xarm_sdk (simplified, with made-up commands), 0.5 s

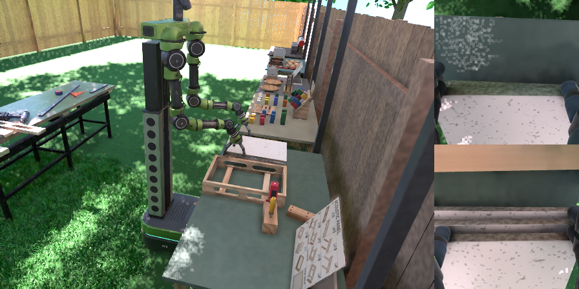R 449 17 870, -1 6 -100, -100 -7 1, 126, tips 0 -73 146, 12 73 146, -12 75 146. L 452 339 874, 0 -7 -100, 100 -7 0, 126, tips 0 71 147, 12 -74 146, -12 -76 146. Base. Camera 659 -1783 1867, -17 87 -46, 97 22 6
right.set_servo_cartesian([448.6, 17.3, 870.2, 179.7, 3.5, -85.8])
right.set_gripper_position(850)
right.move_thumb(0.0, -73.3, 146.1)
right.move_index(11.5, 73.0, 146.5)
right.move_middle(-11.5, 74.9, 145.9)
left.set_servo_cartesian([451.7, 339.2, 873.9, 179.7, 4.0, 85.9])
left.set_gripper_position(850)
left.move_thumb(0.0, 71.5, 147.0)
left.move_index(11.5, -73.9, 146.3)
left.move_middle(-11.5, -75.6, 146.3)
base.move(0.0, 0.0, 0.0)

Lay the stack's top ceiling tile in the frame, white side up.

right.set_servo_cartesian([449.9, 28.3, 931.7, 182.2, 4.6, -83.7])
right.move_thumb(0.0, -75.7, 144.3)
right.move_index(11.5, 73.4, 146.7)
right.move_middle(-11.5, 71.6, 146.9)
left.set_servo_cartesian([449.7, 329.9, 931.4, 177.5, 5.1, 84.2])
left.move_thumb(0.0, 78.7, 143.5)
left.move_index(11.5, -73.0, 146.3)
left.move_middle(-11.5, -72.2, 147.1)
base.move(0.0, 0.1, 0.0)
